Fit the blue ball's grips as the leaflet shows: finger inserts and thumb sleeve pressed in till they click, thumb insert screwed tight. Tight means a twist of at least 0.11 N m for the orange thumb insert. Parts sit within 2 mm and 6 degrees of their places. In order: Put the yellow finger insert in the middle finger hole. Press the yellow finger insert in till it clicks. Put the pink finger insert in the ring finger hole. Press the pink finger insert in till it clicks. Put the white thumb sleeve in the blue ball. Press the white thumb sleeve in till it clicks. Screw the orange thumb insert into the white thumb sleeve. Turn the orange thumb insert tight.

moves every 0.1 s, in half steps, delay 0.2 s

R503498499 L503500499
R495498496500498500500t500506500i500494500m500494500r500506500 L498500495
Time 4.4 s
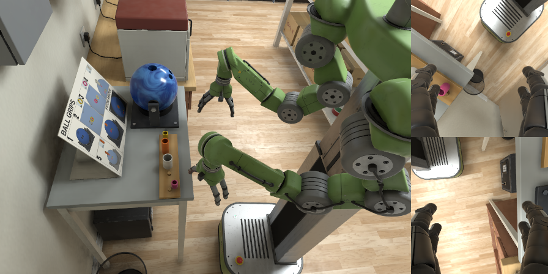C550 R533708461494600494400494505126t518426647i518574647m482574647r482426647e602673432 L522708367501599513565509424126t518574647i518426647m482426647r482574647e593664337

R482496490501494503500t500512500i500489500m500489500r500511500e492496504 L492500487499498502500
R461494478507484504500t500511500i500489500m500489500r500511500e485496507 L482500473501496504500
R437492468512472508500t500509499i500490499m500490499r500510499e473500512 L470502458500494506500
R426490462516456514500t500506500i500489500m500489500r500511500e470510509 L458504443497490514500e494502500
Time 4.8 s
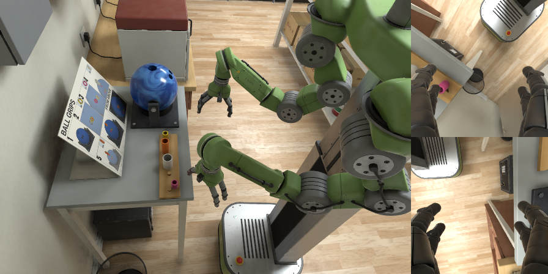C550 R530708459493600495400493502114t518435647i518565647m482565647r482435647e601672433 L521708365500599513565509425126t518574647i518426647m482426647r482574647e593664337

R425490460523438520500t500505500i500489500m500489500r500511500 L449506432497482522500
R433492462526426522500t500505500i500488500m500488500r500512500 L449506428496476530500
R439492467528422524500t500507500i500489500m500489500r500511500 L450504428496470537500
R445494469528420524500t500508500i500489500m500489500r500511500 L452506429495466540500
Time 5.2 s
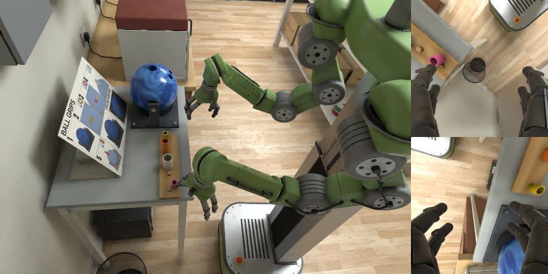C550 R514706451482598505409485462092t518444647i518552647m482552647r482448647e595674435 L510710352487599511571517432126t518574647i518426647m482426647r482574647e592666336

R446494471530420525500t500508500i500488500m500488500r500512500 L452506431494466542500
R440496471528422524500t500509500i500488500m500488500r500512500 L449506432495470539500
R433498469528422524500t500509500i500488500m500488500r500512500 L446506429497474533500
R426502464525434521500t500509500i500495500m500495500r500505500 L447506431497478527500
